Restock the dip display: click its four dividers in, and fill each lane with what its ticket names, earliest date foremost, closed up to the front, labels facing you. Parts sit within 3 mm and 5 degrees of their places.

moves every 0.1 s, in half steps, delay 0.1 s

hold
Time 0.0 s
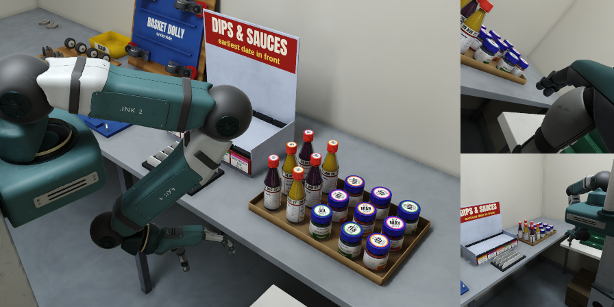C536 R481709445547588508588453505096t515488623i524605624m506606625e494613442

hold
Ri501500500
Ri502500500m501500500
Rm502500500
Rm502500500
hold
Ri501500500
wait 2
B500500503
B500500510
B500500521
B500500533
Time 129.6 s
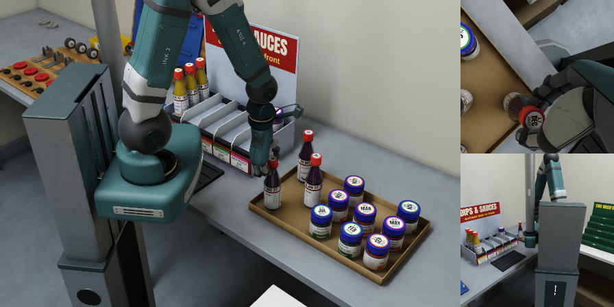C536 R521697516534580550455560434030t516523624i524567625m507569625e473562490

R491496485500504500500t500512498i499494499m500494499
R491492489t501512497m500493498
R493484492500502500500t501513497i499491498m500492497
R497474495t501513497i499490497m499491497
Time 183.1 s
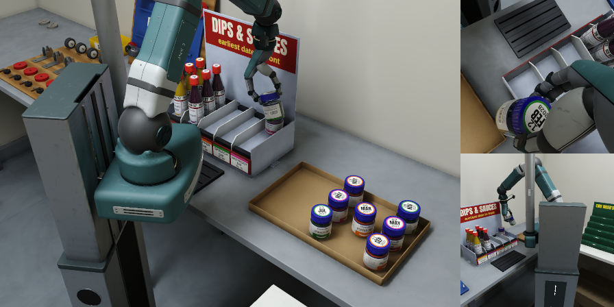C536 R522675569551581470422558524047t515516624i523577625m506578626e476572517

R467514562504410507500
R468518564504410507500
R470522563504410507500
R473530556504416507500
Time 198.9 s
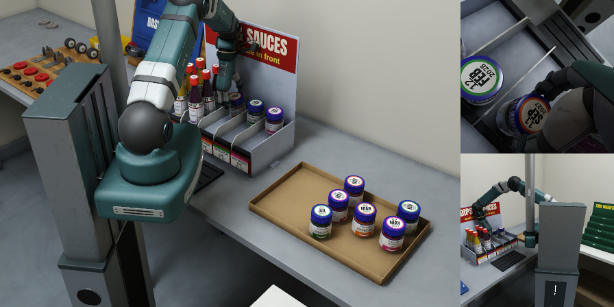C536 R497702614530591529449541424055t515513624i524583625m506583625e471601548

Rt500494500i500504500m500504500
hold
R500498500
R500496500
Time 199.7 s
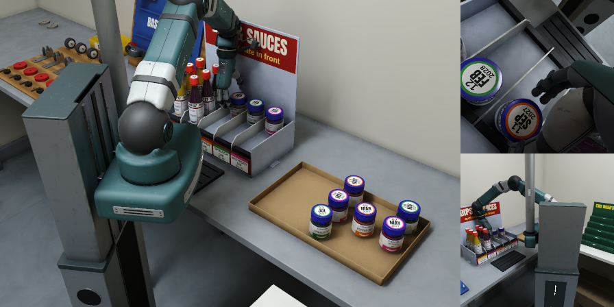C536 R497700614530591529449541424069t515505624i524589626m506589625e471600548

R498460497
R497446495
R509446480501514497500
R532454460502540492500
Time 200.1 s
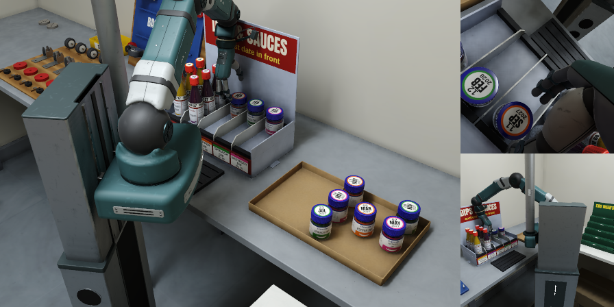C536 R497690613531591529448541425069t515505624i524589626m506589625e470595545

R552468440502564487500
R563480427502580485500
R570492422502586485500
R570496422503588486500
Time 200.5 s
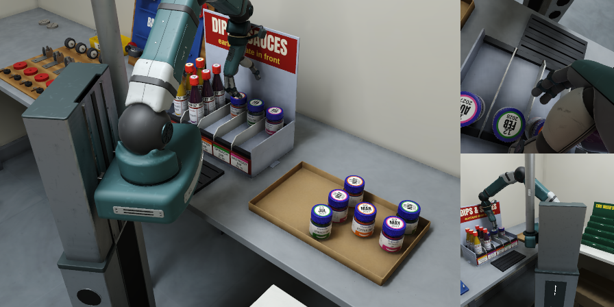C536 R509684599549586511423549459069t515505624i524589626m506589625e473587537

R571498424503588486500
R572500426503588489500
R572502426503588489500
R571504429503588489500
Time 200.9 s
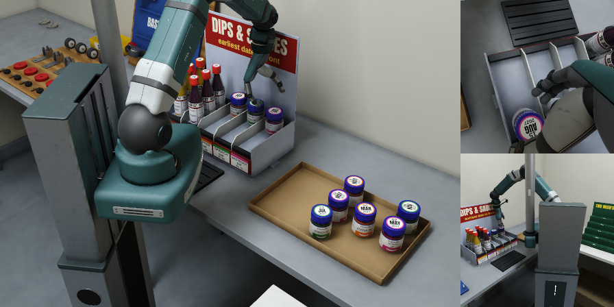C536 R525684582553581477419557514069t515505624i524589626m506589625e480582529

R571504429504590491500
R573504428504590491500
R573506428503588493500
R573508428503588493500
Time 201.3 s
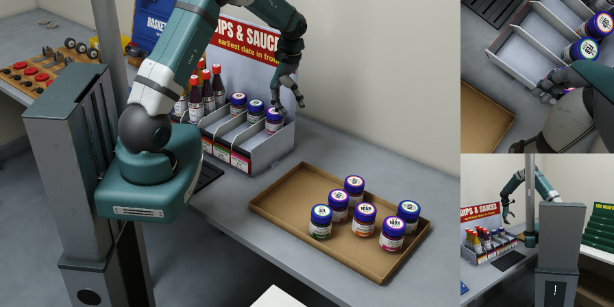C536 R540685565534579449449561561069t515505624i524589626m506589625e488581521

R575510427505588492500
R574510425505588492500
R574512425505588492500
R574514425506588494500
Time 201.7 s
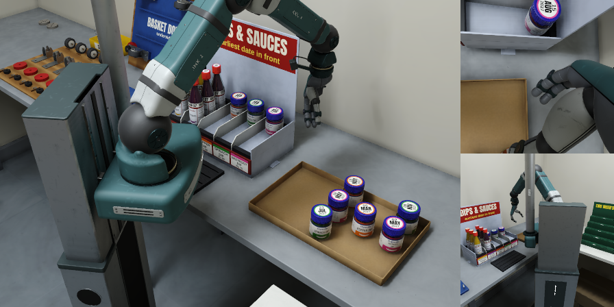C536 R555687549500580440501560580069t515505624i524589626m506589625e496582513

R574518422506588494500
R573522420508588493500
R569526421508586493500
R566534425508584493500
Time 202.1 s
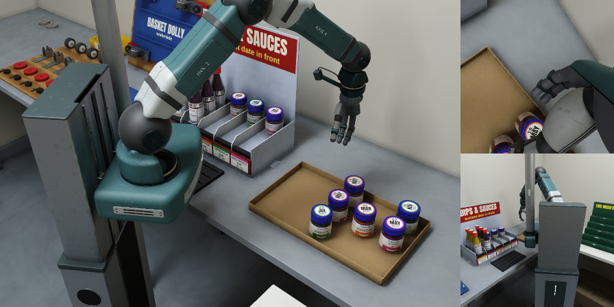C536 R570692532467583455553556564069t515505624i524589626m506589625e505584505

R555542436508574493500
R537550454507560496500
R521540473505540497500
R509520488502518496500
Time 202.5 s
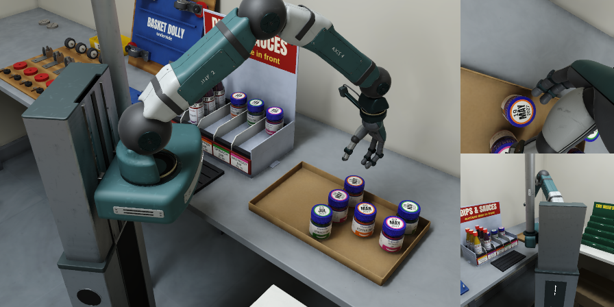C536 R579701521453586480580551532069t515505624i524589626m506589625e513589498

hold
hold
hold
R499532503500500500500t500498500i500501500m500502500
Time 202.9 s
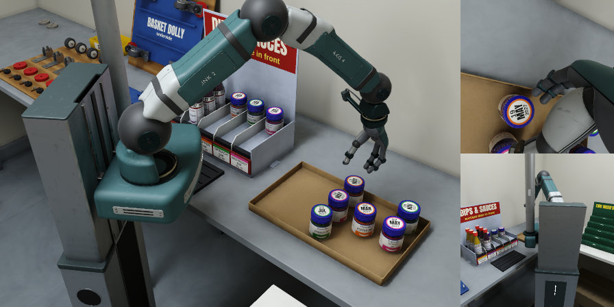C536 R580702521453587483582550529069t515505624i524589626m506589625e514590497

R499562503
R500572500
R500566500
R500554500500500500500
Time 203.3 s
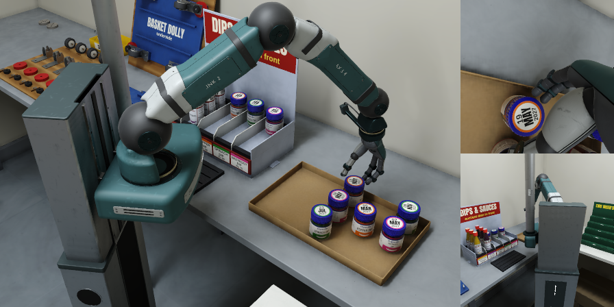C536 R580714521453587483582550529072t515503624i524590626m506590625e517596498

R500540500
R500520500
hold
hold
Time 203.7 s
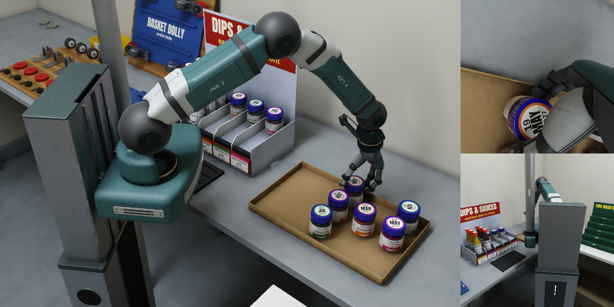C536 R580721521453586483582550529072t515503624i524590626m506590625e520601499

hold
Rt500505500i499496500m500495500
hold
Rt500505500i500496500m500495500
Rt500505500i500496500m500495500
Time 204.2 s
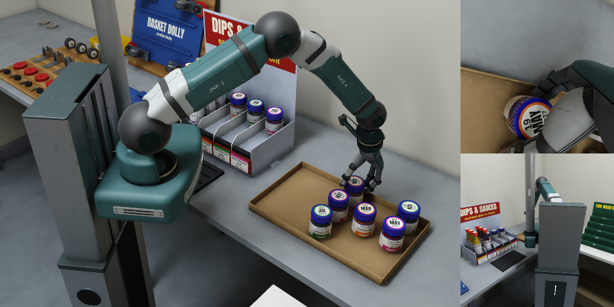C536 R580721521453587483582550529065t515506624i524587626m506587625e520601499

Rt501500500i500496500m500495500
R500500500t500501500i500501500m500499500
Rt500508500i500498500m500497499
Rt500517499i500494500m500495499
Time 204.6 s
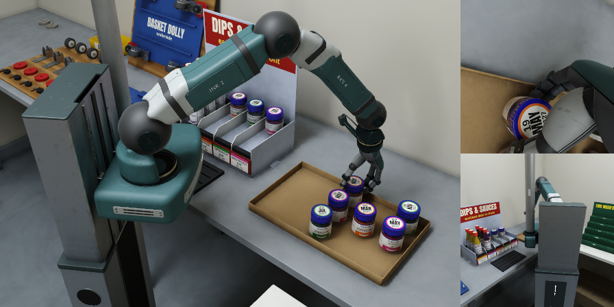C536 R580721521453587483582550529063t515507624i524585626m506584626e520601499

Rt501521498i499491499m500492498
Rt501519498m500491498
R502496499t501519498i499490499m500489498
R503490501
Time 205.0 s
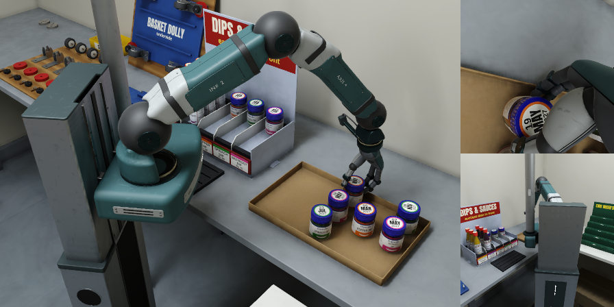C536 R580721521453587483582550529058t515511624i524584625m506584625e520601499

R505482501
R505476501t501518498i499489499m500488498
R504468502501504502500t501517498i499489499m500488498
R499446505502518503500
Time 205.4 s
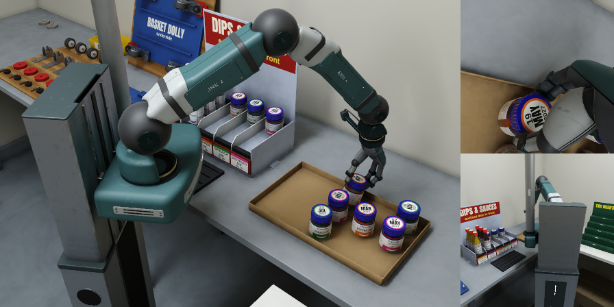C536 R581717521453587483582550528048t515517624i523580625m506580625e520599499

R487426510501534506500
R463418527503550510500
R439422549502562511500
R421434562502564511500
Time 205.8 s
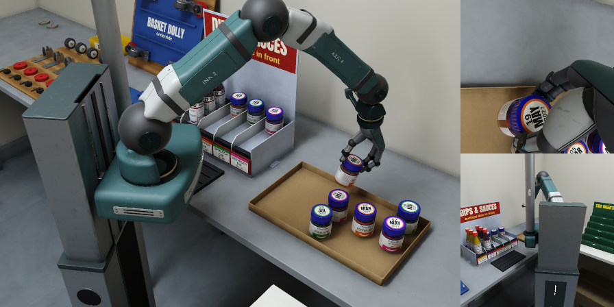C536 R576702526446584500584554505048t515516624i523579625m506579625e514591498

R413448569500562512500
R408460572497560511500
R407470575496558512500
R404474577495556510500t500517497i500491499
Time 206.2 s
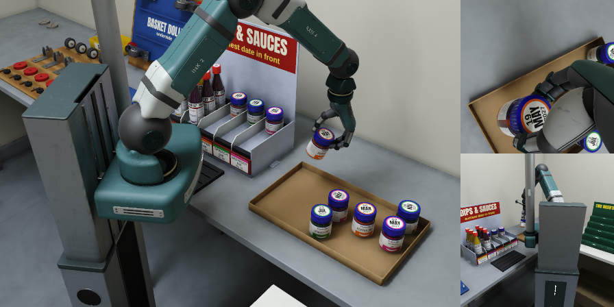C536 R557692542446580525573560468048t515516624i523579625m506579625e501580502

R402478578492554510500
R402482578490552506500
R402484578489552505500
R402486578488550503500
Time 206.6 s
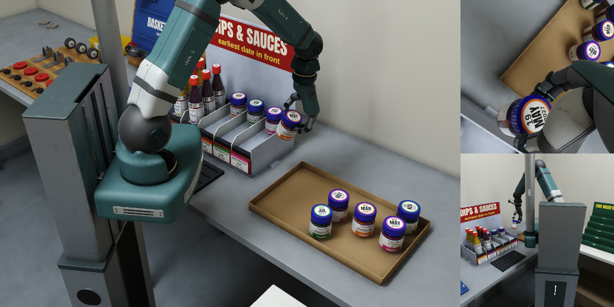C536 R536687560454579540551560439048t514516624i524579625m506580625e489574508

R402490578487546501500
R403492580486546499500
R403494580485546498500
R402498581484544496500
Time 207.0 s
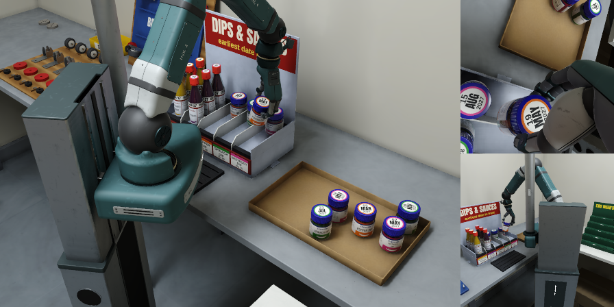C536 R515685577470584546525553419048t514516624i524579625m506580625e479573516

R403500580484544493500
R412504575485540490500
R423506566488536491500
R442512551490530492500
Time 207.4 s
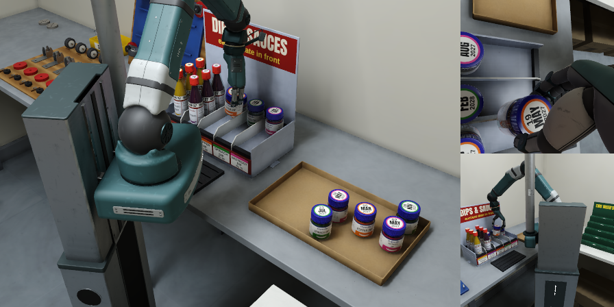C536 R495686593489590542501542409048t514516624i524579625m506580625e471577527

R461516536493522492500
R481510519498512497500t502517497
R496502505499504498500
hold
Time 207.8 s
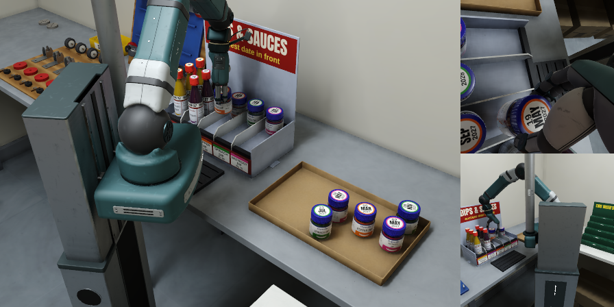C536 R488689600499592539490538408048t514516624i524579625m506580625e466582534

hold
hold
hold
R505516501502500499500
R509534504
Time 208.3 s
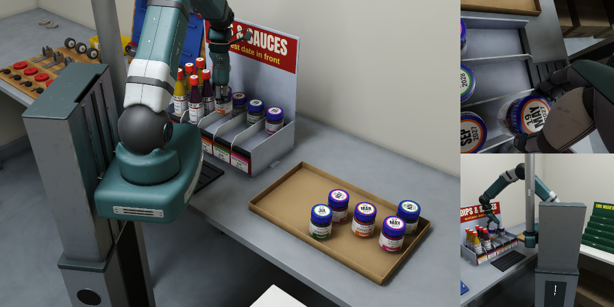C536 R488689600499592539490538408048t515516624i524579625m506580625e466582534

R509538506502502499500
R508534505502502499500
R504532502
R504530502
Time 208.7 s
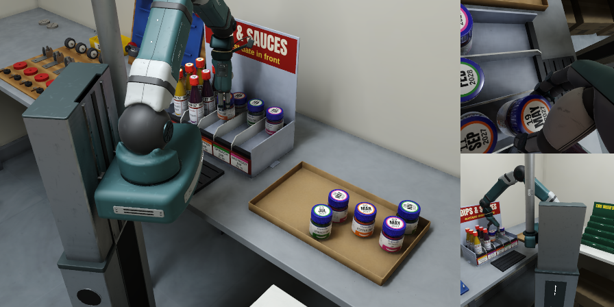C536 R490696601499592540489539409048t515516624i524579625m506580625e468585537

R502524503
R501516502
R500510500
R500506500t503517497i498490499
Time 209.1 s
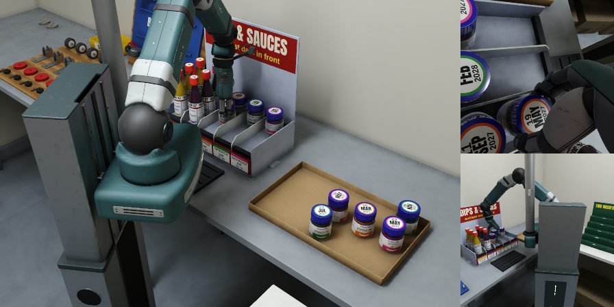C536 R491702602499592540489539409048t515516624i524579625m506580625e469588540

R500502500
hold
hold
Rt501509499i500496500m500495499
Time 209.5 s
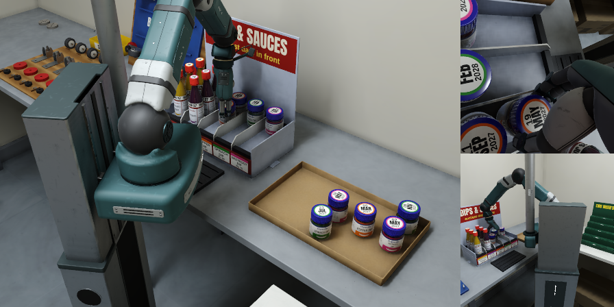C536 R491702602499592540489540409048t516516624i524578625m506579625e469589540

Rt499500500i501500500m500501500
Rt500498500i500502500m500503500
Rt500496500i500504500m500505500
Rt500491500i499510500m500509500
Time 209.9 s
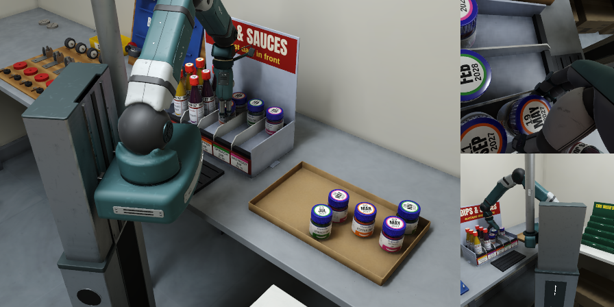C536 R491703602499592540489540409051t516513624i524579625m506580625e469589540

Rt500491500i500508500m500507500
Rt500494500
hold
hold
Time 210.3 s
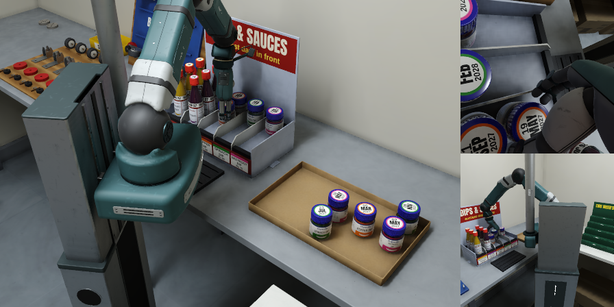C536 R491703602499592540489540409069t516504624i524588625m506588625e469589540

R500496500t500501500
R500492500
R500486500
R500480500
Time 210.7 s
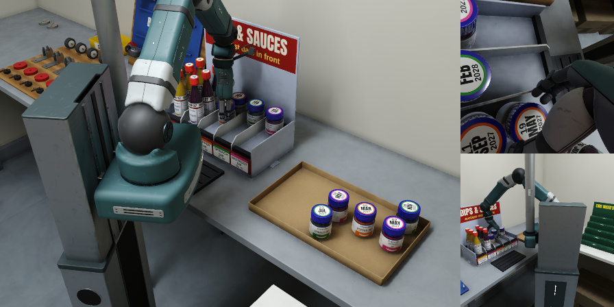C536 R491701602499592540489540409069t515505624i524588625m506588625e469589540

R502470499
R501458497
R499446494
R512450477504494502500
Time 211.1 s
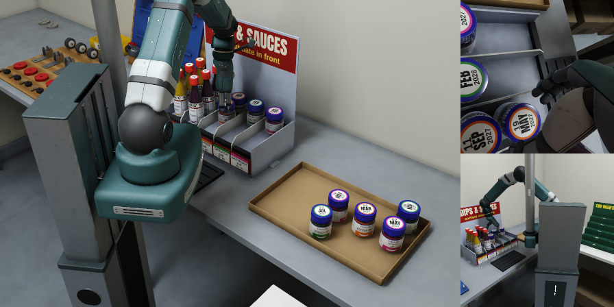C536 R491694602499592540489540409069t515505624i524588625m506588625e468586538

R539468448506480506500
R564488424509466511500
R576498409512460512500
R579502403513458511500
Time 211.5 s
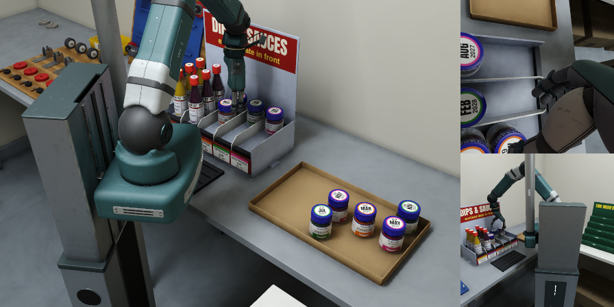C536 R500688590487589544503545411069t515505624i524588625m506588625e471578528

R578504401512458509500
R579506403511458507500
R577506404513458506500
R577506404512460504500
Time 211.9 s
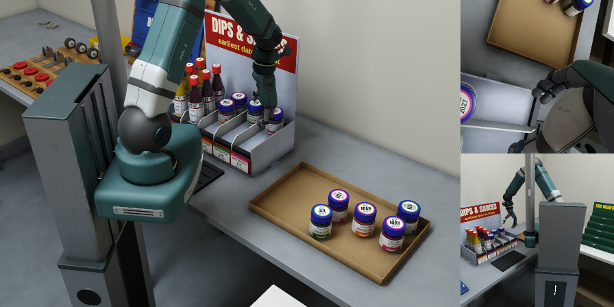C536 R517689568467583545526554420069t515505624i524588625m506588625e479573515

R577506407511460503500
R578508408512458500500
R579510407512458500500
R578512406511456498500
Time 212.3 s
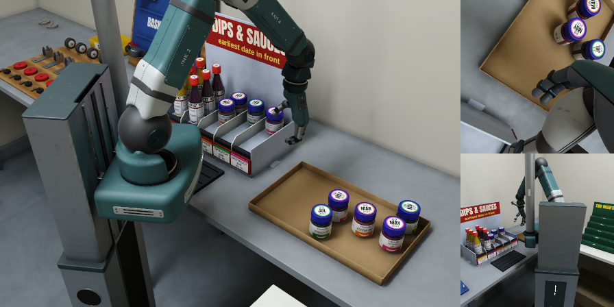C536 R534690547453579540548561437069t515505624i524588625m506588625e487571505

R579512407510454497500
R578514408509454495500
R578516408507452496500
R576520409506450494500
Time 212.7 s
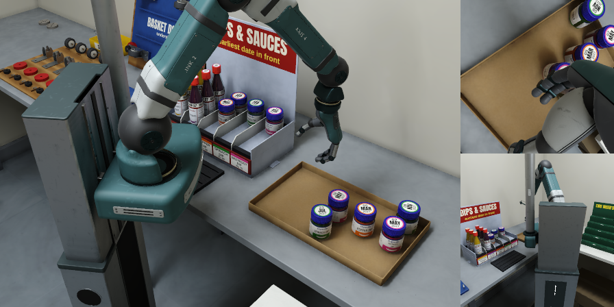C536 R550693526443578527567563460069t515505624i524588625m506588625e496574497

R572526414506450494500
R561532428503454493500
R546538449501458495500
R528532469501470497500
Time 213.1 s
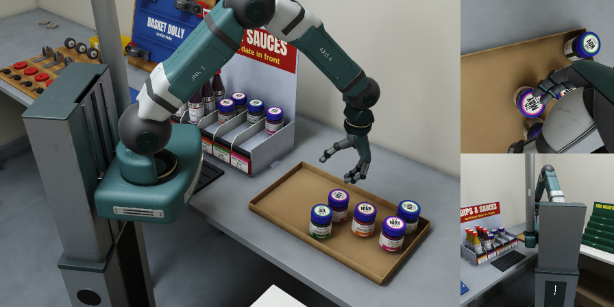C536 R564699509439579509578561488069t515505624i524588625m506588625e506581490

R511518487501486497500
hold
hold
hold
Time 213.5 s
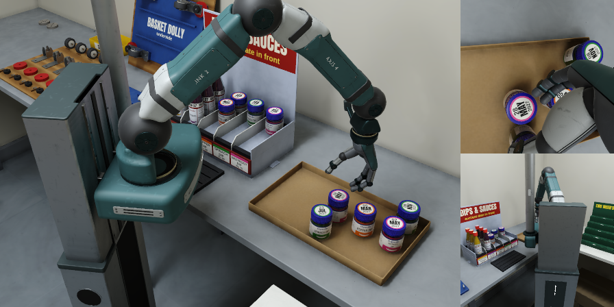C536 R567702506440580503580560496069t515505624i524588625m506588625e510584489

R501532502t500496500i500505500m500505500
R501566502
R500578500
R500572500
